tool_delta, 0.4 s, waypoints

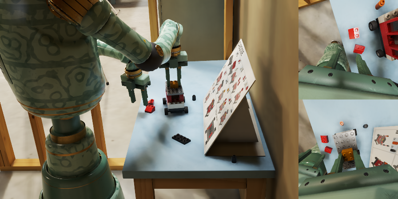R 54 583 1394, 0 100 0, 100 0 4, 31. L -91 651 1388, 7 99 11, 83 0 -56, 50. Base. Camera 1440, -3 42 91, 100 8 0

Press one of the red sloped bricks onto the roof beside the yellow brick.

R500500500500500500520 L500500500 B500500500
